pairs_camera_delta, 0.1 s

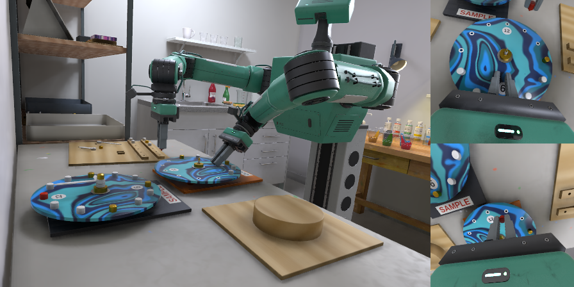R -159 1 887, -7 98 19, -43 -20 88, 12. L 4 57 950, -65 73 -21, -51 -21 84, 13. Base. Camera 292, 8 -98 -19

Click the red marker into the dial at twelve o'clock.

R: position x=+14 y=+20 z=-30 rotation rx=-0.2 ry=-0.1 rz=+0.1 grip=-12 | L: position x=+0 y=+12 z=+1 rotation rx=+0.5 ry=+0.5 rz=-1.5 | base forward=+0 left=+0 turn_left=+0.0
